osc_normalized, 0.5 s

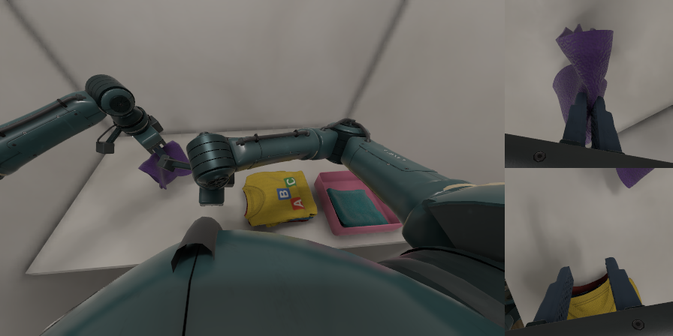R 368 22 961, 40 11 -91, 91 -18 37, 38. L 534 168 969, 24 -3 -97, 81 56 18, 7. Base. Head -14 50. Camera 104 -19 1335, 62 -16 -77, -24 -97 0

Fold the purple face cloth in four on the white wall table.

[0.000, 0.000, 0.000, 0.000, 0.000, 0.000, 0.31, 0.148, -0.110, -0.012, 0.136, -0.103, -0.522, 0.93, 0.000, 0.000, 0.000, 0.000, 0.000]
